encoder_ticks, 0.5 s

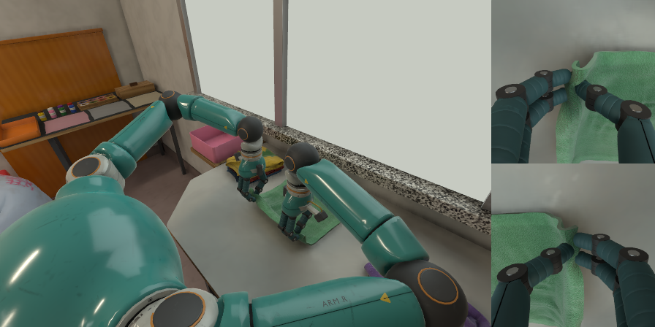R joints 110 61 -58 115 -84 100 82, 462 -117 64, -2 1 -100, -100 3 2, 0, tips 0 -8 143, 12 8 145, -12 8 145. L joints 132 58 -85 108 -76 84 74, 480 75 63, -2 0 -100, 100 -6 -2, 2, tips 0 9 143, 12 -10 145, -12 -10 146. Torso joints 279. Base. Camera 106 -402 598, 49 67 -56, 77 -63 -8
3303,2745,1390,3359,1090,3188,2976,0,0,-8,143,12,8,145,-12,8,145,3548,2704,1076,3275,1185,3005,2890,2,0,9,143,12,-10,145,-12,-10,146,279,0,0,2048

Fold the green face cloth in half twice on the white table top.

3383,2730,1352,3215,1130,3207,2880,0,0,-3,141,12,5,144,-12,4,143,3573,2666,1092,3121,1224,3064,2793,0,0,4,141,12,-6,144,-12,-6,144,278,0,0,2048
